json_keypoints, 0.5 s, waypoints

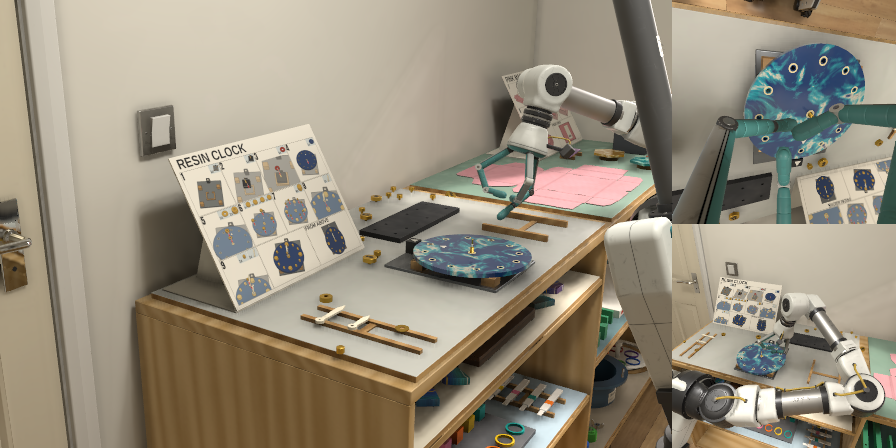R 482 -201 934, 12 32 -94, 32 88 34, 17, tips 0 13 191, 14 8 146, -14 8 146. Base. Camera -227 1236 1418, 60 -74 -30, -78 -63 0
{"arm": {"points": [467.9, -239.6, 1047.0, 475.8, -216.8, 928.0, 487.6, -184.6, 940.6], "thumb": [0.0, 12.7, 190.8], "index": [13.7, 7.7, 146.0], "middle": [-13.5, 7.7, 146.0]}, "base": [0.0, 0.0, 0.000]}

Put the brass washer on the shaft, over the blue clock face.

{"arm": {"points": [498.5, -152.6, 1069.4, 492.9, -169.0, 949.3, 505.3, -135.0, 949.6], "thumb": [0.0, 12.3, 190.4], "index": [13.9, 8.1, 146.5], "middle": [-13.5, 7.6, 146.1]}}
